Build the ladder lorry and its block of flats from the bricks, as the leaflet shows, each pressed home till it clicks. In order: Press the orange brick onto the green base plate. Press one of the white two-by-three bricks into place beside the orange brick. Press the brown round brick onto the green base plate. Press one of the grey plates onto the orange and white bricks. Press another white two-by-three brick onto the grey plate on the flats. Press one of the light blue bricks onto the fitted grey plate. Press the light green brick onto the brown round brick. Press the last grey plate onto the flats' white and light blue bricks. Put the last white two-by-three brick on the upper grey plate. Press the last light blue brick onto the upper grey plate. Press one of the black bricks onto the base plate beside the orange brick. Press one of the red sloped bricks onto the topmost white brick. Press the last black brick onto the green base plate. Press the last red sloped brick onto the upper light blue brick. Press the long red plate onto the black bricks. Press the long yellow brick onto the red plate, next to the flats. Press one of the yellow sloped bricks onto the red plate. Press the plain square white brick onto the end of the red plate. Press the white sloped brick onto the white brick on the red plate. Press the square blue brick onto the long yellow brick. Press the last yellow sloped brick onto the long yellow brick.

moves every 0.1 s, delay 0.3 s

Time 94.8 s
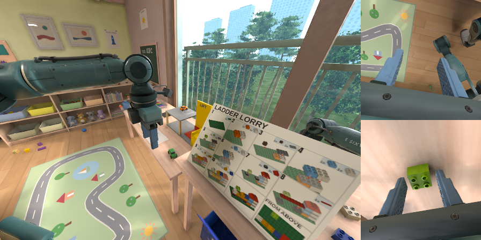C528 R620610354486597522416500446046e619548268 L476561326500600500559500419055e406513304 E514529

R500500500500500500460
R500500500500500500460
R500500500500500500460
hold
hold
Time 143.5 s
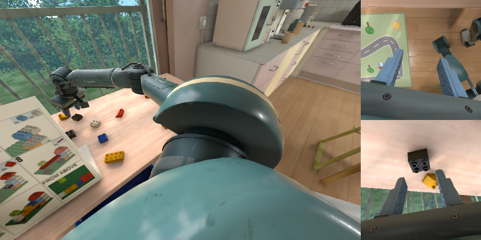C544 R367596362451587511478500403046e469547347 L401556214500600500586500551055e416508142 E429545

R500515500
R500515500
R500512500
R500507500
R500504500
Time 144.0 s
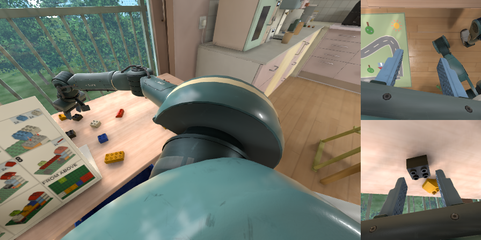C544 R367601361451587511477500403046e468549347 L401556214500600500586500551055e416508142 E429545

R500502500
hold
R500500500500500500460
R500500500500500500460
R500500500500500500460
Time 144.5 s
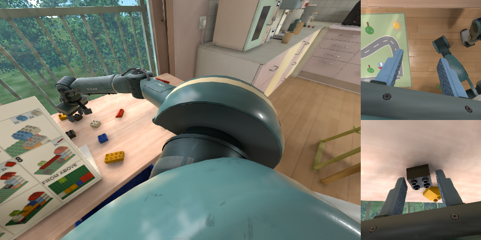C544 R367605361451587512477500403046e468551346 L401556214500600500586500551055e416508142 E429545

R500500500500500500466
hold
hold
hold
hold
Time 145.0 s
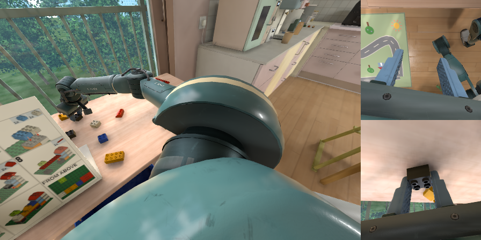C544 R367605361451587512477500403030e468551346 L401556214500600500586500551055e416508142 E429545

R500495500
R500488500
R503481501
R507479502500499500500
R518484506500498500500
R527493508500497500500
R533498510500496499500
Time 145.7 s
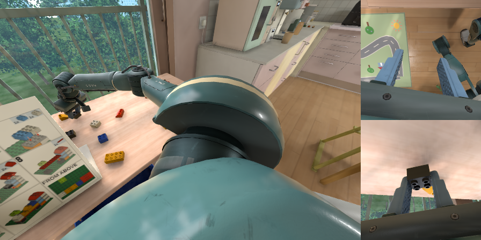C544 R368598362451587512477500403030e470548348 L401556214500600500586500551055e416508142 E429545

R533499509499496499500
R533499509499496499500
R533499509499496500500
R533498509500496500500
R534498509500496499500
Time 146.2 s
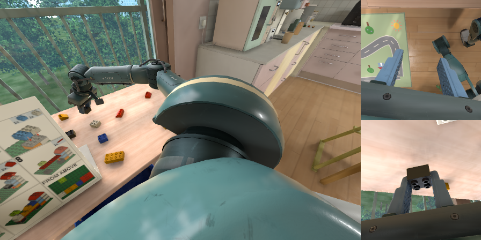C544 R384596366451587508483500401030e486547357 L401556214500600500586500551055e416508142 E429545

R533498509500496499500
R533498510499496500500
R533498510499496500500
R533499510500496499500
R533499509500496499500
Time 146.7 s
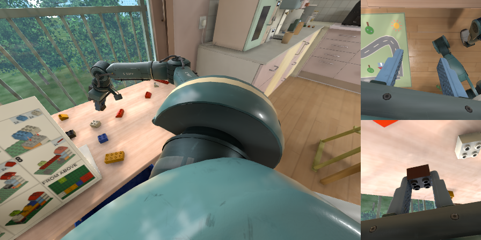C544 R401595371451587505491500400030e503545362 L401556214500600500586500551055e416508141 E429545

R533498509500496499500
R533498509500496500500
R533499509500496500500
R534499509499496500500
R534499509499496499500
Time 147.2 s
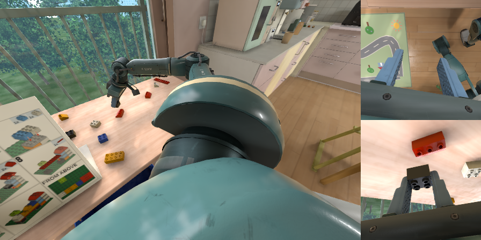C544 R418594376451587502498501400030e519543363 L401556214500600500586500551055e416508141 E429545

R533498510500496499500
R533498509500496499500
R533498509500496500500
R533499509500496500500
R533499509500496500500
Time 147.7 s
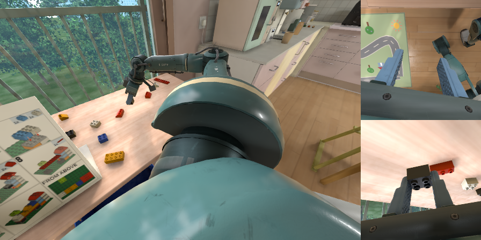C544 R436593381452588498505500400030e534538361 L401556214500600500586500551055e416508142 E429545

R533499509500496499500
R534498510500496499500
R533498510499496499500
R533498509499496500500e519497491
R533499509500496500500
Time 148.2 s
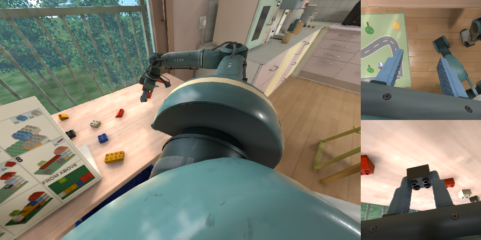C544 R453592386453588495513501401030e546533357 L401556214500600500586500551055e416508142 E429545

R534498509500496500500
R534499509500496499500
R534498509500496499500
R534498510500496499500
R534498510500496500500
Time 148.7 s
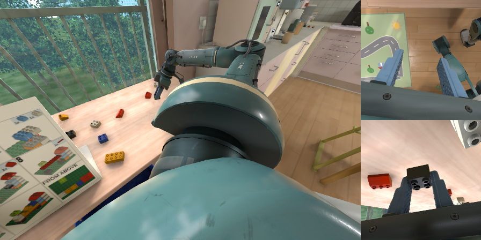C544 R470592391453588491520500402030e556532352 L401556214500600500586500551055e416508142 E429545

R533499509500496500500
R533500508500496499500
R533501506500495499500
R532504499500492500500
R530509492500490501500e513503489
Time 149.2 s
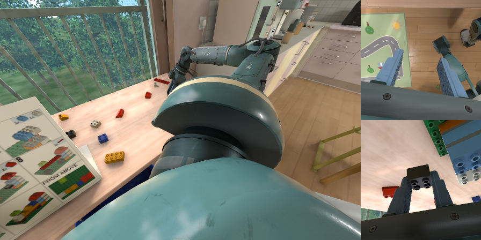C544 R486591395455588488526500403030e561530348 L401556214500600500586500551055e416508141 E429545

R522513486499490501500
R514515482499490501500
R508513482499491501500
R507510486500493501500
R504507491500495501500
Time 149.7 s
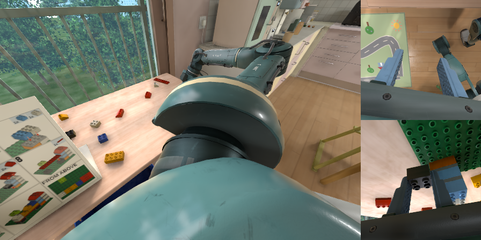C544 R501596391456588480542500409030e567530343 L401555214500600500586500551055e416508141 E429545

R502504494500497501500
R501504497
R501504499
R500503500
R500502500
